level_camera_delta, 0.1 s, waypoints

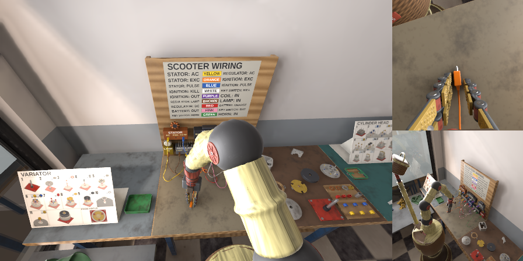R -24 843 390, -3 99 -17, -98 0 21, 22. Base. Camera 866, 0 65 76, 100 0 0

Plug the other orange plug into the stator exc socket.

R499504500499500501478 B500500500
